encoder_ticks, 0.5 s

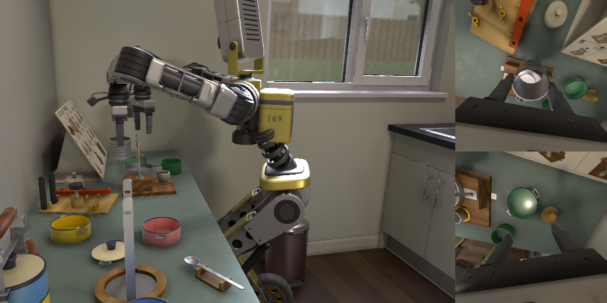R joints 102 36 -97 96 -80 89 10, 460 -140 162, 0 0 -100, 77 -64 0, 80. L joints 116 31 -112 99 -69 79 87, 445 118 174, 1 0 -100, 44 -90 1, 69. Torso joints 240. Base. Camera -85 1312 465, 13 -96 -25, -99 -14 3
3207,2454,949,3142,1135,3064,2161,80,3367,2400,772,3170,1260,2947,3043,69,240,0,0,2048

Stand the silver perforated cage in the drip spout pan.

3207,2454,949,3142,1135,3064,2161,80,3397,2387,754,3292,1261,2897,3379,63,240,0,0,2048
